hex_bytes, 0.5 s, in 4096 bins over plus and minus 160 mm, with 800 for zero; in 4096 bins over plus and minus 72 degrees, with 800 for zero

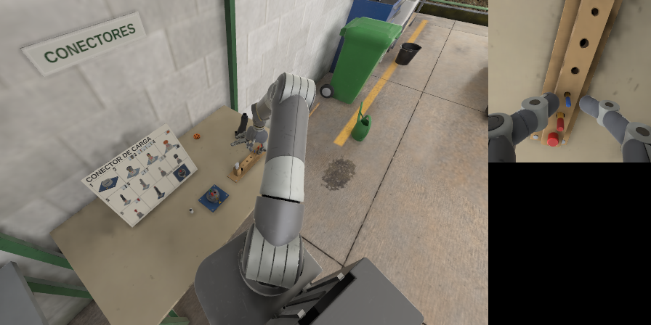R 60 878 754, -7 100 3, -91 -7 41, 23, tips 0 -24 176, 30 125 157, 0 22 178, -30 124 157. Base. Camera 942, 0 80 60, 100 0 0

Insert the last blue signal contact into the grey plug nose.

800800800800800800EB580083E7FF8008008008007BF801800800800800800800
